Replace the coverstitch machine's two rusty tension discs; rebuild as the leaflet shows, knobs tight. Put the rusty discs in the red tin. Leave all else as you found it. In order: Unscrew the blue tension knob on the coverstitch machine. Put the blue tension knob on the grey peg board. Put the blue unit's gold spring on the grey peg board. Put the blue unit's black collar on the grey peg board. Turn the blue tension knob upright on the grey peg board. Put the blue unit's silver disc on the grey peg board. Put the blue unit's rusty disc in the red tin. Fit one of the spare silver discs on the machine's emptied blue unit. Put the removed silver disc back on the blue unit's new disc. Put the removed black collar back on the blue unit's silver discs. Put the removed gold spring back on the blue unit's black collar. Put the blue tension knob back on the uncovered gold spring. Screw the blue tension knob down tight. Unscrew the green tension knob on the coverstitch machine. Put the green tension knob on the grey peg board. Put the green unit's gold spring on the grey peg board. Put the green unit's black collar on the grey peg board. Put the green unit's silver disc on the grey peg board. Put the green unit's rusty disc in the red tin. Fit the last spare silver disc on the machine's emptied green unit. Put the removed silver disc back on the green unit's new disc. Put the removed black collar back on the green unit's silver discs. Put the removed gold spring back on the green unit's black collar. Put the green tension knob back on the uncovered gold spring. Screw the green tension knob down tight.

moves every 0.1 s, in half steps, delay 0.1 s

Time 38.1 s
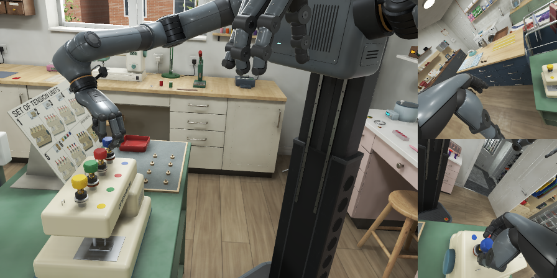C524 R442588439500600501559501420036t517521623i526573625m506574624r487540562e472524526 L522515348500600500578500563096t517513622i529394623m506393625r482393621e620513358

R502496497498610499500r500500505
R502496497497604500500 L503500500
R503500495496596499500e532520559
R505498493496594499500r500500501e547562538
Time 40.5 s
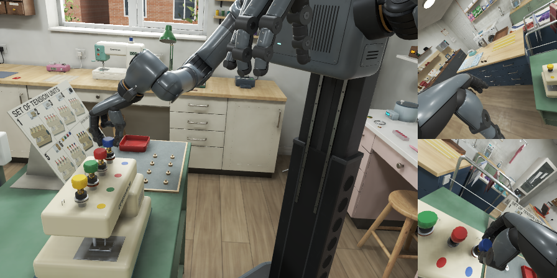C524 R441588438501600500400501490021t517525623i525564625m506562624r487540564e493553524 L523515347500600500578500563096t517513622i529394623m506393625r482393621e620513358

R502496501499390502500r500500497e477450599
R502496501499388502500
R502496501500388500500r500500497
R502496501498390499500
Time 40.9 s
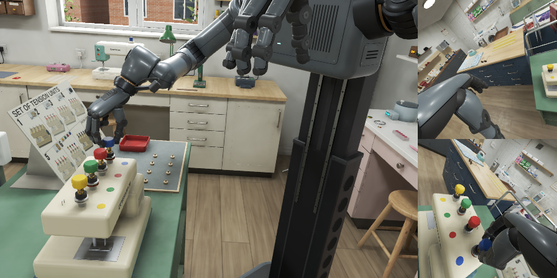C524 R442588438500600501440501420021t517525623i525564625m506562625r487540560e487541541 L523515347500600500577500563096t517513622i529394623m506393625r482393621e620513358

R500496503498398499500
R499496504500404500500r500501498 L502498501
R499498504500408500500
R498498506500408500500
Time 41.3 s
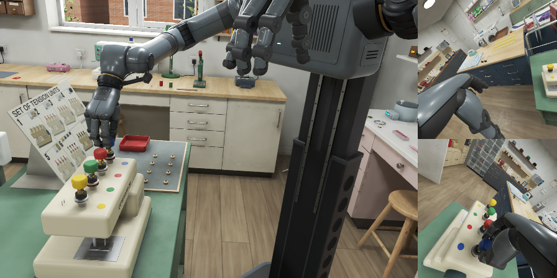C524 R442588438499600500507501400021t517526623i525564625m506562625r487541558e478527542 L523515347500600500577500563096t517513622i529394623m506393625r482393621e620513358

R498498506500404500500i499489497r500501499
R499498504501396498500 L498500503
R499498504501390498500
R499498504501388498500t500513497r500501499
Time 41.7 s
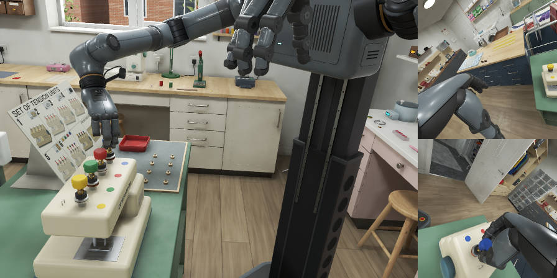C524 R442588438499600499567500426021t517526623i525564625m506562625r487542557e472526526 L523515347500600500577500563096t517513622i529394623m506393625r482393621e620513358

R499498504503392500500t500507498i500494498m500495498
R499498504503406500500t500501500i500499500m500499500r500499500
R499498504503430500500t501499500i500501500m500501500r500499501
R499498504503466500500t501499500i500502500m500502500 L500498503
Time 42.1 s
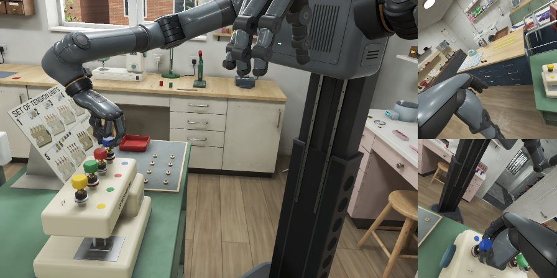C524 R442587438501600499599499488024t517524624i525566625m506564625r487541557e471524505 L523515347500600500577500563096t517513622i529394623m506393625r482393621e620513358

R500498503502506501500t501498500i500502500m500502500
R500498503500546500500t500498500i500503500m500502500 L502498504
R500498503500580500500t500494500i501507500m500509499r500499503
R500500503500600500500t500496500r500499505e508514608
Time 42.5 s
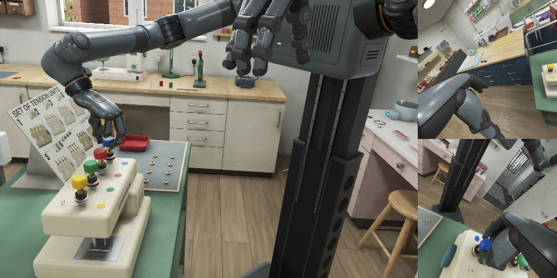C524 R442588439500600500591500458030t517522623i526569625m506568625r487541558e471525513 L523515347500600500578500563096t517513622i529394623m506393625r482393621e620513358

R502498501498610499500t500499500i500504499r500499506
R501498498498614499500m500501500r500500506
R501498498497612500500r500500504
R502498497497606500500e532508581
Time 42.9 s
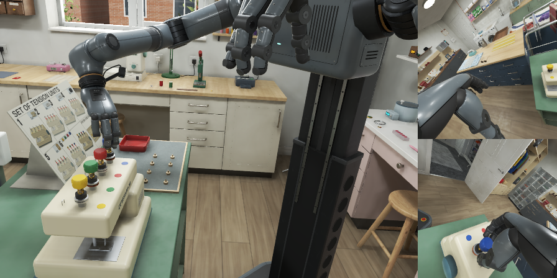C524 R441588439500600502532502405036t517520623i526573624m506573625r487540565e475526536 L523515348500600500578500563096t517513622i529394623m506393625r482393621e620513358

R505498496496602499500r500500501e547546555
R502498497496602499500e556570532
R501500498497604500500
R500498497497608500500
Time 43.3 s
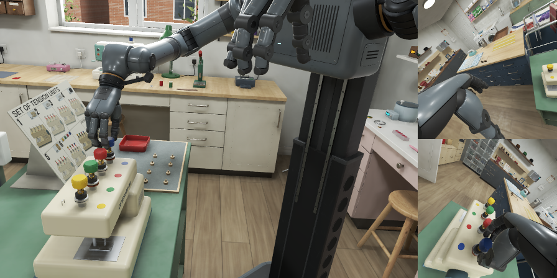C524 R442588439501600501459501409036t517521623i526573624m506573625r487540566e485538543 L523515348500600500577500563096t517513622i529394623m506393625r482393621e620513358

R499498494499612502500i500499500
R500500497499614502500
R500502497499614502500
R500500497500614500500
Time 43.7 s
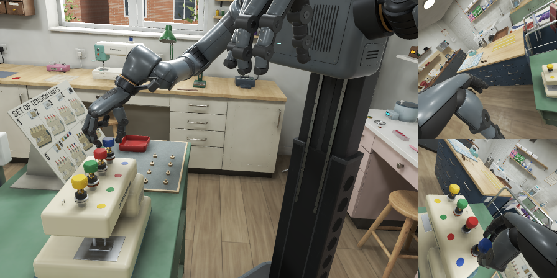C524 R441588438501600499405501469035t517521623i526572624m506573625r487540566e494552531 L523515347500600500577500563096t517513622i529394623m506393625r482393621e620513358

R500500497502612501500t500503500i500498500m500497500
R501500498502600501500t500505500i500496500m500495500e513518397
R503500500502582501500m500495500
R502498501502548501500t500499500i500496500m500495500
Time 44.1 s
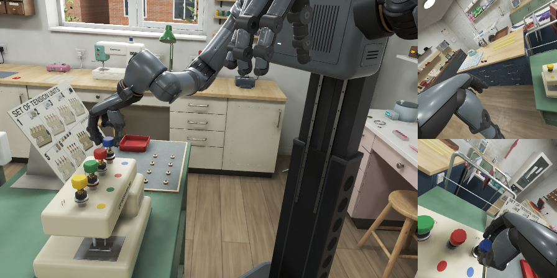C524 R441587438500600499410501544028t517524624i526569624m506568625r487540566e498557511 L523515347500600500577500563096t517513622i529394623m506393625r482393621e620513358

Ri500496500m500495500
Rt500498500i500496500m500495500
Ri500496500m500495500
R500500500501496498500i500496500m500495500
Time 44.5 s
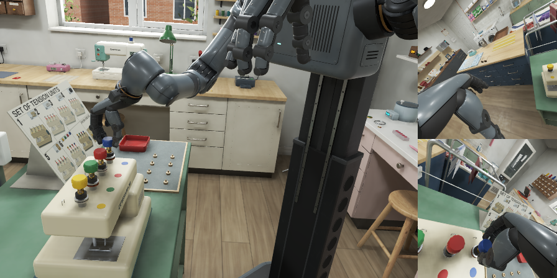C524 R441587438500600500411500546026t517522624i525565624m506564625r487540566e498557509 L523515348500600500577500563096t517513622i529394623m506393625r482393621e620513358

R501500498501466498500t500505499i500499500m500498499
R501500498500432500500t501511498i500497499m500497498r500500498
R503500500499408502500t501516497i500495498m500494497r500500497e483484598
R502498501499394502500t501515497i500494498m500493497
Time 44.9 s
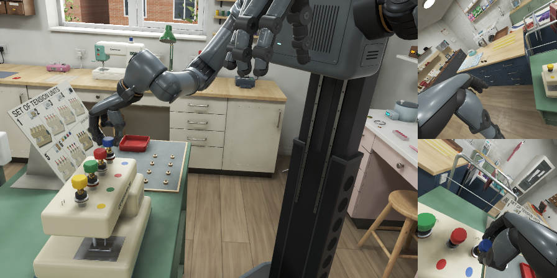C524 R441588438500600500400500495022t517525623i525564624m506563625r487540564e496556521 L523515347500600500578500563096t517513622i529394623m506393625r482393621e620513358

R500498500500388500500t501515497i499492498m500491497r500500497
R500498500498388499500r500500497
R502498501498388499500e465434575
R502498501498388499500r500500497
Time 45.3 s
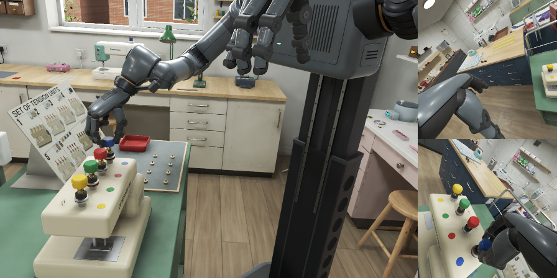C524 R442588438500600501429501429021t518525623i525564625m506563625r487540561e490545540 L523515347500600500577500563096t517513622i529394623m506393625r482393621e620513358

R502498501498392499500
R502498501498398499500
R500498503500400500500t500514496r500501498
R501498506500398500500 L500500500
